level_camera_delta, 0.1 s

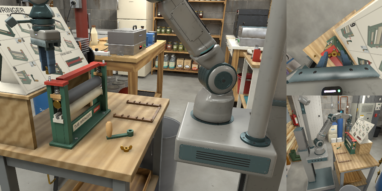R -301 182 749, 0 100 0, -70 0 71, 41. Base. Camera 461, 1 34 94, 100 -2 0

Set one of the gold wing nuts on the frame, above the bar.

R500506501501499500496 B500500500
